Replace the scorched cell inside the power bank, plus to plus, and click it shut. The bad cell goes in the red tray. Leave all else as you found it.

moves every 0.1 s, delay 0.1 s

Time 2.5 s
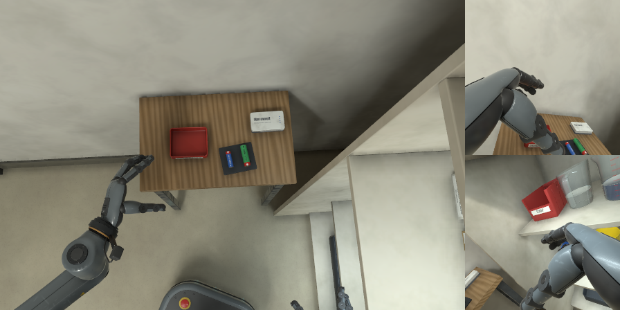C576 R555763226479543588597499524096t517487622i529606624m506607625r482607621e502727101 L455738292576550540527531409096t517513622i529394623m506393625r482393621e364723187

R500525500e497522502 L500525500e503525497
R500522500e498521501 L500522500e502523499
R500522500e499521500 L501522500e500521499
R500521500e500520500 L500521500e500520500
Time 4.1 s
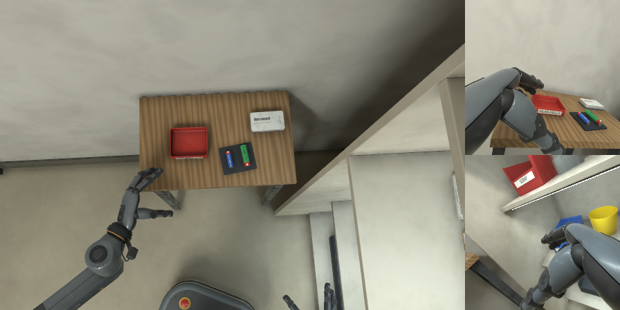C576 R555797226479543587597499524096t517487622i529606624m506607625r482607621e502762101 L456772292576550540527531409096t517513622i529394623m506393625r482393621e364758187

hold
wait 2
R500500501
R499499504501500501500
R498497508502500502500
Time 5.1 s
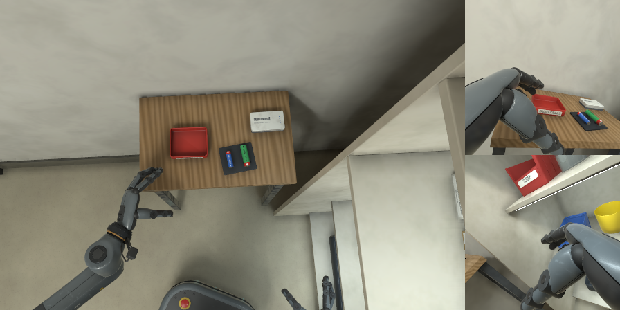C576 R554795232476538589597502525096t517487622i529606624m506607625r482607621e506766103 L455772292576550540527531409096t517513622i529394623m506393625r482393621e364758187

R489487530505497507500
R486485534505496508500
R482483536505495509500
R478481538505494509500
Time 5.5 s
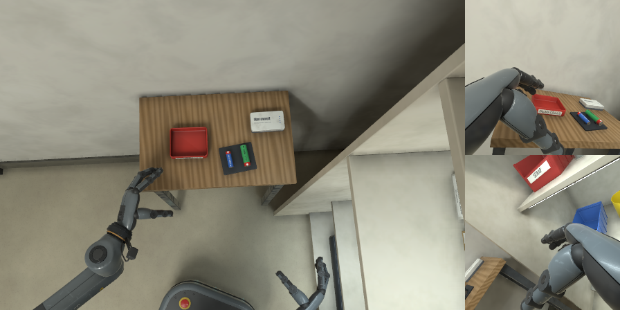C576 R548789245468528591595511530096t517487622i529606623m506607625r482607621e514775110 L455772292576550540527531409096t517513622i529394623m506393625r482393621e364758187

R475479538504492508500
R471478538502490508500e535522533
R466477536501489507500e537520537
R462476534500488506500e536516541
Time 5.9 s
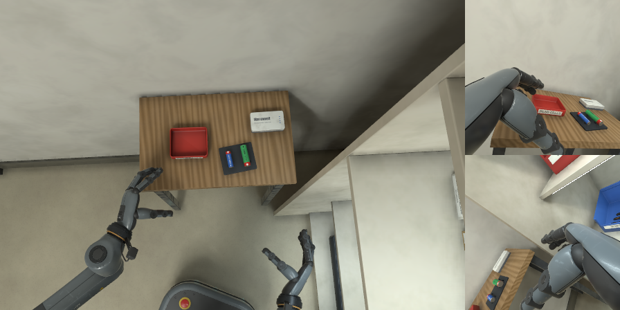C576 R536779262454518587588521542096t517487622i529606623m506607625r482607621e526786123 L455772292576550540527531409096t517513622i529394623m506393625r482393621e364758187

R460477531499487505500e536512544
R458478528498486503500e536508547
R456479524496486500500e536504550
R457481519495486497500e535498551
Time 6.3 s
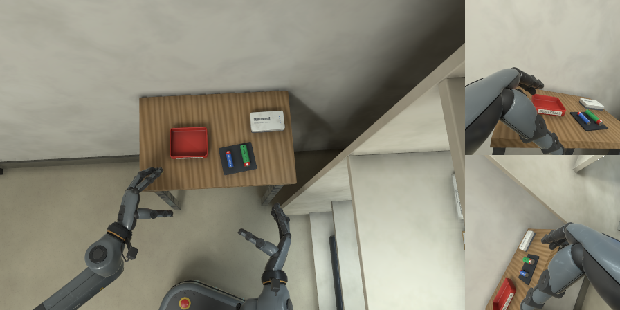C576 R518769275437515576577528558096t517487622i529606623m506607625r482607621e541791143 L455772292576550540527531409096t517513622i529394623m506393625r482393621e364758187

R459484515494487495500e533493552
R462488511493488494500e531489551
R503502500499500501500 B500500500
hold
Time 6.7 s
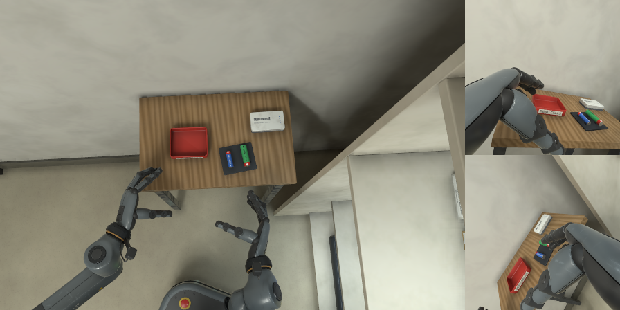C576 R504764279428521567569529566096t517487622i529606623m506607625r482607621e550791157 L455772292577550540528531409096t517513622i529394623m506393625r482393621e364758187

hold
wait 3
Lm500505500r500501500
Lm500529496r502518501
Lm500553478r504547491
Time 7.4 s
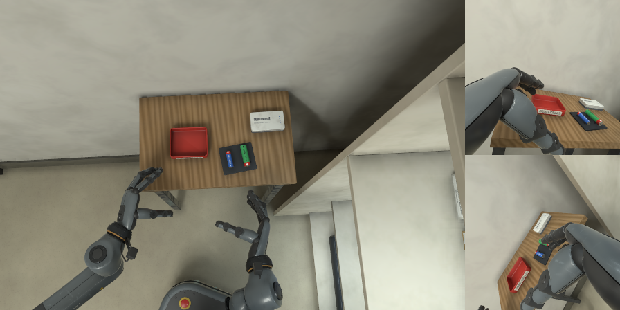C576 R504764280428520566569530566096t517487622i529606623m506607625r482607621e550791158 L455772292577550540527531409096t517513622i529394623m506394625r482393621e364758187

Li500501500m500551461r505561462
Lm500530457r503543447
hold
hold
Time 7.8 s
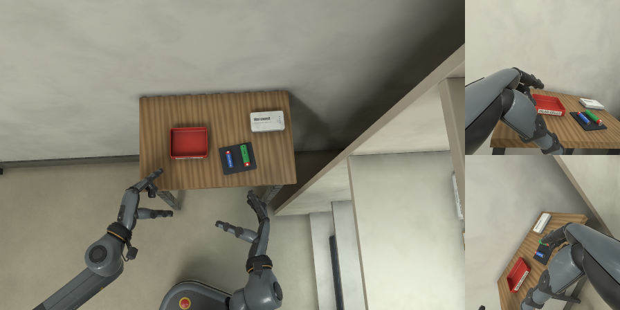C576 R504764280428520566569530566096t517487622i529606623m506607625r482607621e550791158 L455772292577550540527531409072t517513622i529395624m506454586r487458585e364758187

Lr500500495
hold
Rm500495500r500499500
Rm500471496r502482501
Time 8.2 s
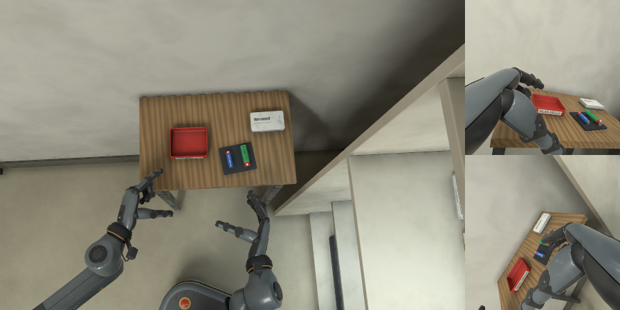C576 R504764280428520566569530566096t517487622i529606623m506607625r482607621e550791158 L455772292577550540527531409071t517513622i529395624m506456575r487460567e364758187

Rm500447478r504452490
Ri500499500m500449461r505439462
Rm500470457r503458451
hold
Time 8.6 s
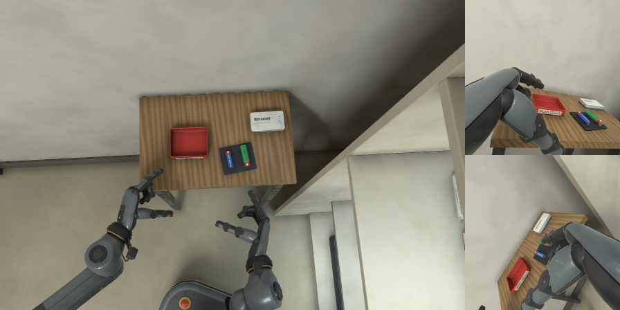C576 R504764280428520566569530566073t517487622i529605624m506549594r487547596e550791158 L455772292577550540527531409071t517513622i529395624m506456575r487460567e364758187

Rr500498482
Rr500500492
Rt500502501i499494502r500500495 L502499501t500498501i499506502
R504501504499500498500t500507502i499487502 L510497507498500502500t500493502i499513502
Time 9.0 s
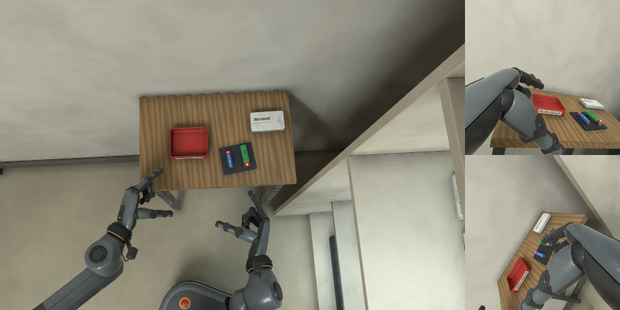C576 R504764280428520566569530566071t517487622i529605624m506544575r487541568e550791158 L455772292577550540527531409071t517513622i529395624m506456575r487460567e364758187

R505501508498499495500t500511502i499485501 L520495514496500504500t500489502i499515501
R507501514497498493500t500510501 L531494523494499506500t500490501
R507501517496497491500t500505500i500498499 L537492528493498508500t500495500i500502499
R506500517495497490500t500503500i500500499 L538490530492498509500t500497500i500500499
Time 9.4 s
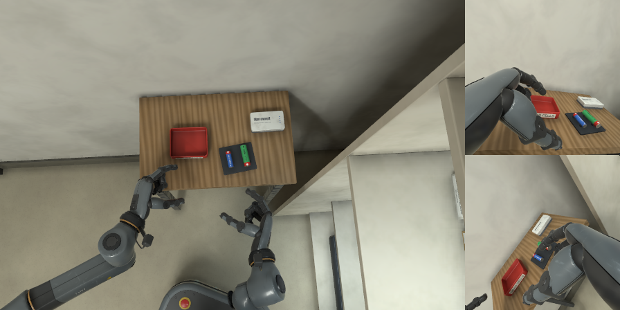C576 R506765284428529564570526567051t517499624i527589625m506544575r487541567e553790163 L466770300573557537526527407051t517501624i527411625m506456575r487460567e363754205

R506500516495497490500t500504500i500501500 L539490531491499509500t500496500i500499500e528491571
R506502516495497490500i500500501 L540492530491499509500i500500501e536496563
R506503517495497490500i500495500m500500499 L541494530492499509500i500505500m500500499e543500556
R506504517495497490500t499500500i500499500 L541497530492499509500t500500499i500501500
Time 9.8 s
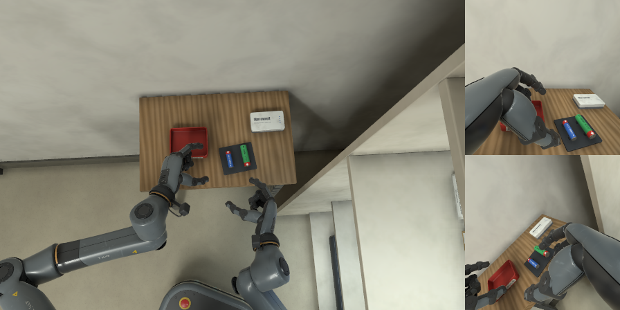C576 R509767291431544558570520568048t517503624i527590625m506544575r487541567e559786174 L483767313564571531526518405048t517497624i527410625m506456575r487460567e374751235

R506506517495497490500t500504500i500497500 L541499530492499509500t500496500i500503500
R505507517495497490500t500501500i500502500e510486522 L541502530492499508500t499499500i500498500
R505508517495497490500i500502500 L541505530492499508500i500498500
R506510517495497490500 L541509530492499508500t500501500
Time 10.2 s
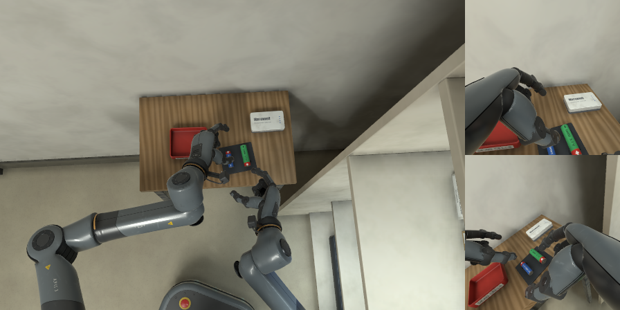C576 R511770299437559551570514570045t517504624i527587625m506544575r487541567e563781184 L500768327553582522526509404045t517496624i527413625m506456574r487460567e396751255

R506512516495497490500 L541511530492499508500
R505512516495497490500 L541512531492498508500e560486518
R505512516495497490500 L540512530493498508500e562482514
R504509513496497492500 L533510524495499506500
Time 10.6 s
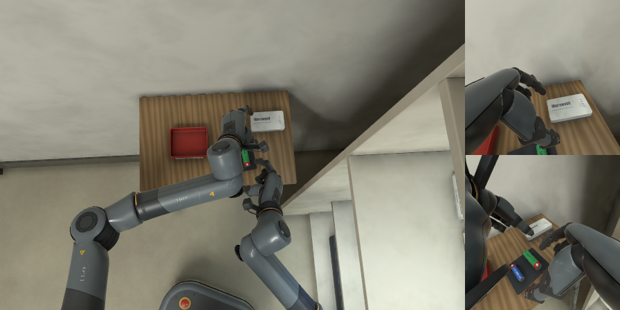C576 R514776306445572543568509573046t517504624i527589625m506544574r487541567e565775193 L517773340542590512527500404046t517496624i527411625m506456574r487460567e421747265

R502506509498498495500 L525508517496499504500
R500502504 L513504509
L505501502500500500500
R500499499500500500500
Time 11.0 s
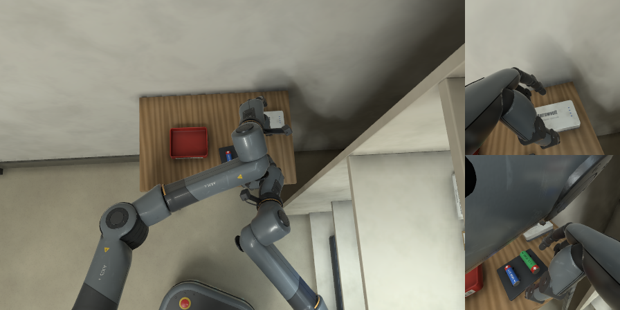C576 R515778309449576539567507574046t517504624i527589625m506544574r487541567e565773197 L525775347536593507528496404046t517496624i527411625m506456574r487460567e439741267

hold
hold
R500500500 L500501500
hold
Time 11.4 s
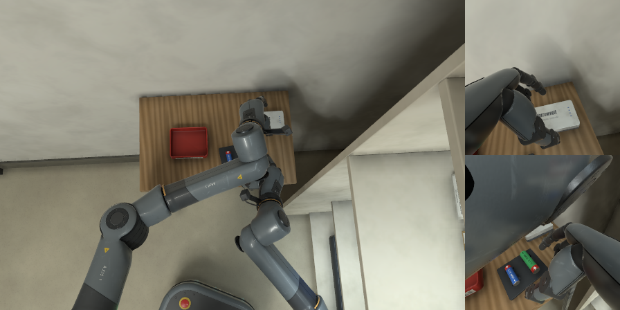C576 R515778309448576539567507574046t517504624i527589625m506544574r487541567e565773197 L526776346537593507528496404046t517496624i527411625m506456574r487460567e440741267

L499501500
hold
R500500500
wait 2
L502506502t500499500i500502500
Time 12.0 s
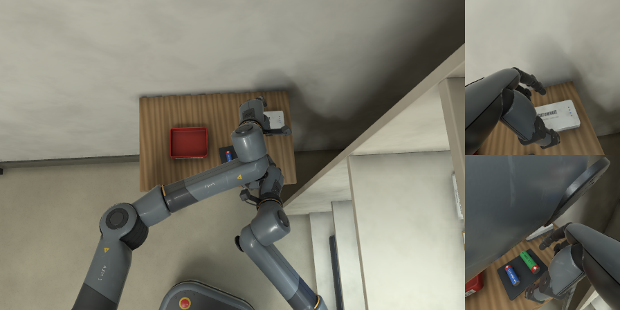C576 R515778309449576539567507574046t517504624i527589625m506544574r487541567e565773197 L525776347537593507528496404046t517496624i527411625m506456574r487460567e439742267

L504513504t500494500i499507500m500500499r500500499
L506520505t500499500i500502500m500500501
L507522506t500502500i500498500m500500501r500500501e512501497
L504514504t500503500r500500501e505492502
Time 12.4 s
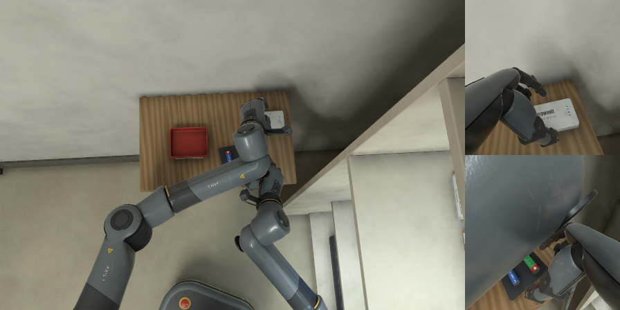C576 R515778309449576539567507574046t517504624i527589625m506544574r487541567e565773197 L527781348537593507528496404041t517493624i527415625m506456574r487460566e443743266

L501504501e498484507
Le495479509
Le496475509
Le498476507
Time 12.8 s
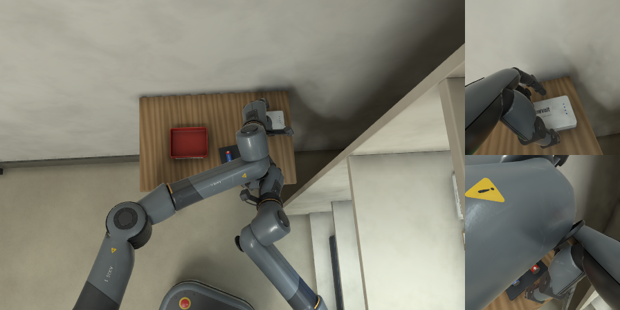C576 R515778309449576539567507574046t517504624i527589625m506544574r487541567e565772197 L528785349537593507528497404045t517496624i527412625m506456575r487460567e443737268

L500500500e499474505
Le503474505
Le504476503
Le506477502
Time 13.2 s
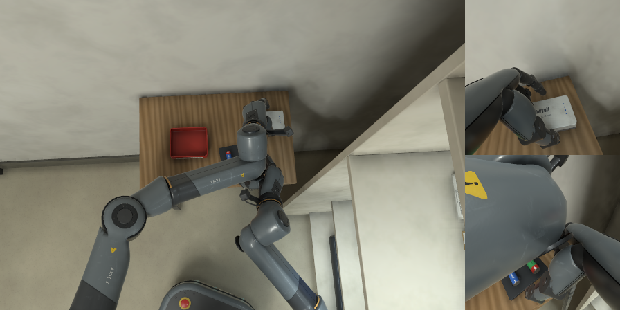C576 R515779309449576539567507574046t517504624i527589625m506544574r487541567e565773197 L528785349537593508528497404045t517496624i527412625m506456575r487460567e442726270

L500501500t500497500i500504500e508480501
L500508501t500496500i500505500e507492499
L501513501
L500512500t500497500i500505500
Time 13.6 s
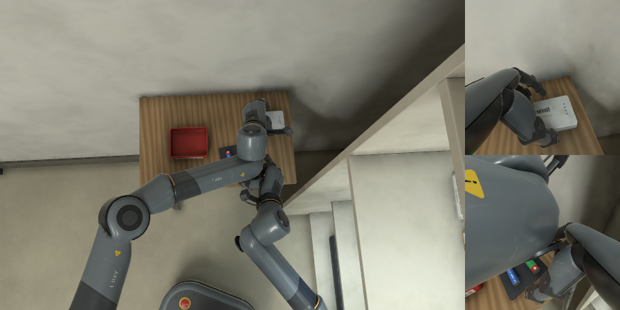C576 R515778309449576539567507574046t517504624i527589625m506544574r487541567e565772197 L528786349537593508528497404041t517494624i527415625m506456575r487460567e445718270

L500506500t500497500i500505500
Li500505500
Lt500501500i500502500
Lt501482499i499519497m500500498r500500498
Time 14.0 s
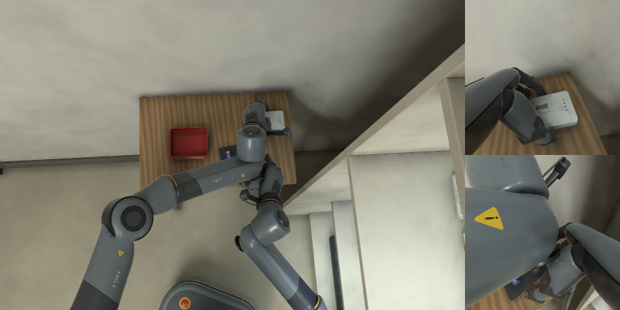C576 R515778309449576539567507574046t517504624i527589625m506544574r487541567e565772197 L528790350537593507528497404037t517491624i527419625m506456575r487460567e446720270

Lt502464493i497535490m500500497r500500497
L500500500t504454487i496542483m500500497r500500497
Lm500500497r500500497
Lt507453485i496545481m500500497r500500497
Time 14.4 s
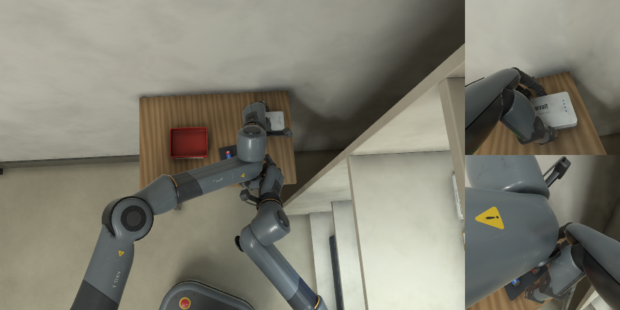C576 R515778309448576539567507574046t517504624i527589625m506544574r487541567e565772197 L528790350537593507528496404033t514489624i526422625m506456572r487460564e446720270

Lt509453485m500500497r500500497
Lm500500497r500500497
hold
Lt510454485m500500497r500499497
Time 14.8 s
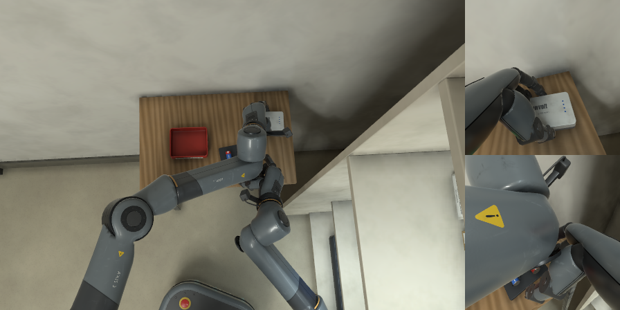C576 R515778309449576539567507574046t517504624i527589625m506544574r487541567e565772197 L528790349537593507528496404032t513487623i526422625m506456569r487460561e446720270

hold
L500499500m500500497r500499498
L500494500
L499488501500501500500
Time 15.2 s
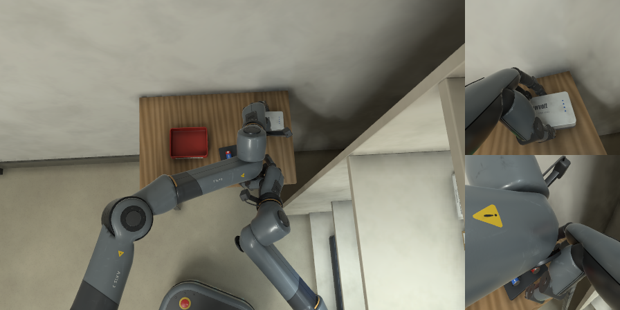C576 R515778309449576539567507574046t517504624i527589625m506544574r487541567e565772197 L528790349537593507528496404032t513487623i526421625m506456565r487458557e446720270

L496483502500505500500t510455485i496546480m500499499r500499499
L491483503500509500500
L487487504500514500500
R500500503 L485492505500516500500
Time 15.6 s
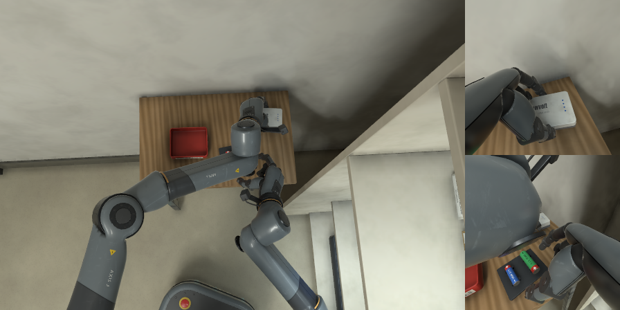C576 R515778309448576539567507574046t517504624i527589625m506544574r487541567e565772197 L526783350537593503518496402033t514487623i526421625m506455564r486457556e442717271

R503501508 L485496505500517500500
R505502515e500498503 L485498504500517500500e485495501
R508503522e498491514 L485499505500517500500
R510503529e497488518 L485499506500518500500t510455485i496547480
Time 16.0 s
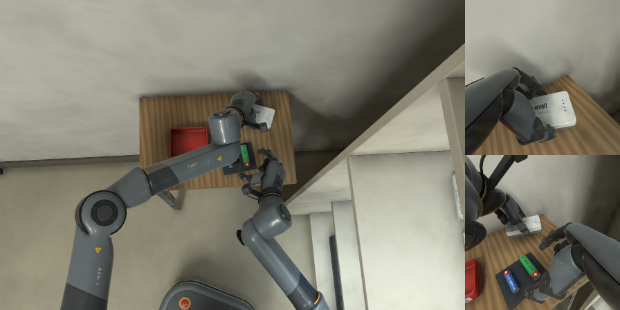C576 R516779314448576539567507574046t517504624i527589625m506544574r487541567e564771199 L519782352537593494492497400033t514487623i526421625m506455564r486457556e433715272

R511503533e494487520 L484503506499517500500
R512504534e492486520 L485507505500517500500
R512505533 L486510505500517500500
R511506531 L488512504500514500500
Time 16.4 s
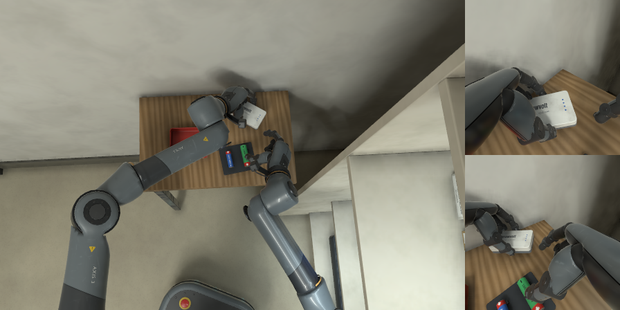C576 R521781329449577539567507574046t517504624i527589625m506544574r487541567e562765207 L512784354534593484467496406033t516487624i526421625m506455564r486457556e430717272

R511507528 L492512502500510500500
R509507524 L496510501
R507507518 L499507499500502501500
R504505512 L500504499
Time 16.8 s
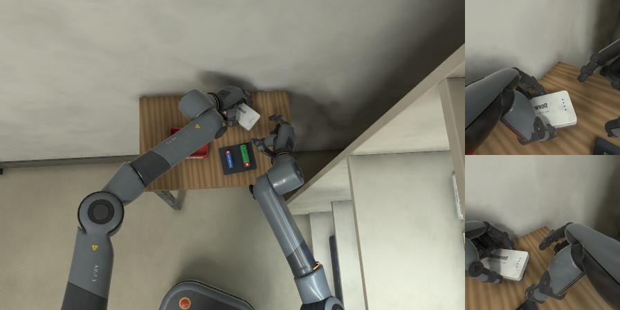C576 R525784341448576539566507574046t517504624i527589625m506544574r487541567e557760215 L509789355532593480455496411033t516487624i526421625m506455564r486457556e431723272

R502502505
hold
hold
Lt509455485
R497501502
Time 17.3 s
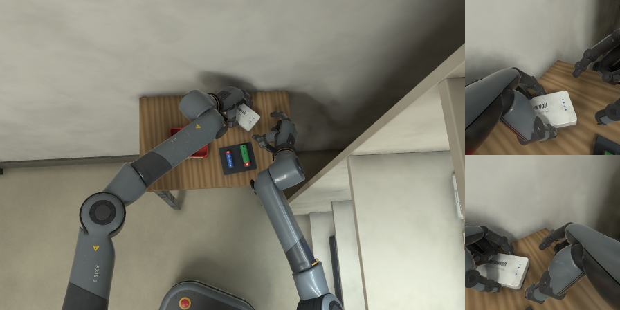C576 R526785343449576539567507574046t517504624i527589625m506544574r487541567e555758217 L509790355531593480455496411033t516487623i526421625m506455564r486457556e432724272

R488504507 L500499500
R480507511 L500498500
R479508510 L499497500
R484507508 L499496500
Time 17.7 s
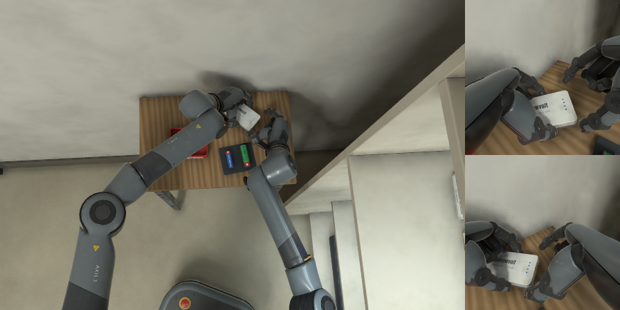C576 R520788346449576539567507574046t517504624i527589625m506544574r487541567e550757220 L509790355531593480455496411033t517487624i526421625m506455564r486457556e432724272

R491507505
R495508502 L501497500
R498509501
R499507501
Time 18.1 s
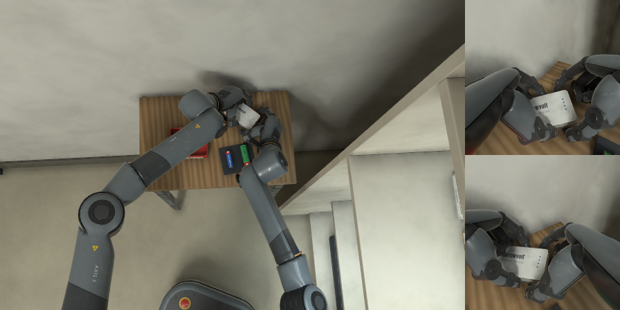C576 R516791348449577539567507574046t517504624i527589625m506544574r487541567e545755222 L509789355531593480455496411033t517487624i526421625m506455564r486457556e432723272

R499503500
hold
Rt499498500
Rt499503500i499495500
Rt499508500i499490500m500500497r500500497
Rt500514500i499486500
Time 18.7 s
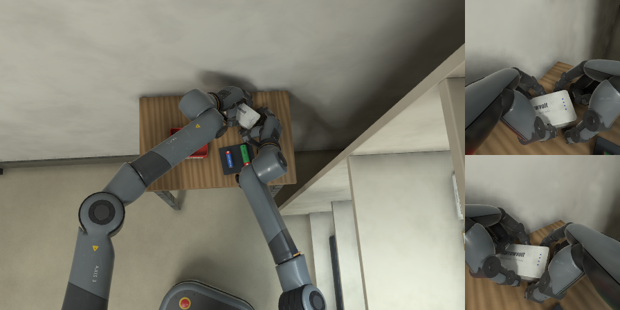C576 R516792348449576539567507574046t518504624i527589625m506544574r487541567e544755222 L509789355531593480455496411033t517487624i526421625m506455564r486457556e432723272

R500502500t500511500i500492500m500500497r500500497 L500499500
Ri500494499m500500497r500500497 L500499500
Rt499501500i500499500m500500497r500500497
Rt498499500i500501500m500500497r500501498
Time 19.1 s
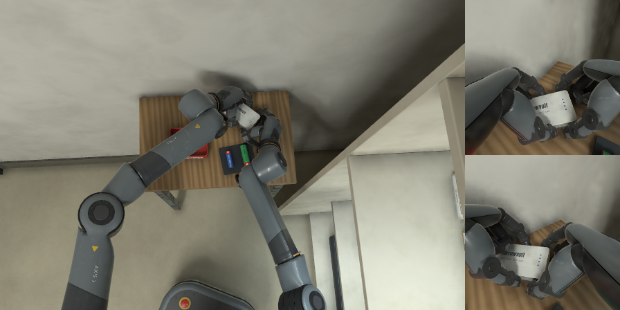C576 R516792348448576539567507574036t518510624i527581625m506544571r487541563e544755222 L509789355531593480455496411033t517487624i526421625m506455564r486457556e431723272

Ri500501500m500500501r500500501
Ri500499500m500500503r500500503 L500499500
R500501500t499513499i499487499
R500499500500499499500t501529495i498471494m500500499r500500499
R501498500t503545487i497459485m500500497r500500497
